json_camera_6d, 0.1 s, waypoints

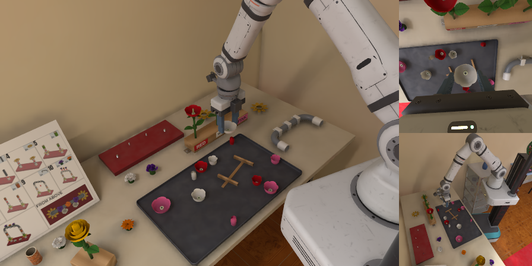R 96 -27 1064, 5 77 64, 75 -45 48, 54. Base. Camera 1553, -6 -77 -63
{"arm": {"position": [0.096, -0.027, 1.064], "rotation": [-0.657, -0.453, 0.602, 0.752, -0.452, 0.480], "gripper": 0.054}, "base": [0.000, 0.000, 0.000]}

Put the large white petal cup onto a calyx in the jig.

{"arm": {"position": [0.085, -0.076, 1.086], "rotation": [-0.656, -0.452, 0.604, 0.752, -0.459, 0.473], "gripper": 0.053}, "base": [0.000, 0.000, 0.000]}
